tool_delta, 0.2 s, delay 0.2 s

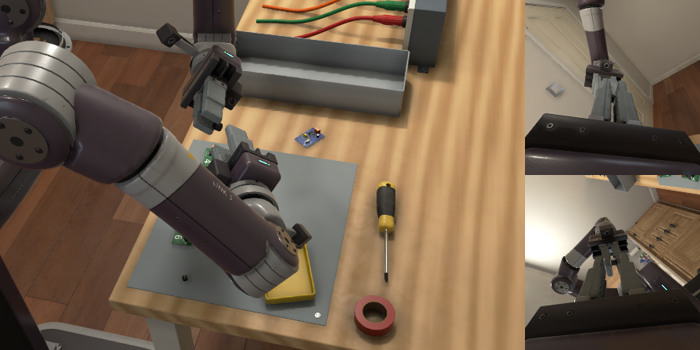R -58 596 626, -19 18 97, -54 80 -25, 24. L -89 587 671, 2 -15 -99, -58 80 -13, 11. Camera 890, -2 72 69, 100 2 0

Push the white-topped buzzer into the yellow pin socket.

R502500513 L500500500500500500497
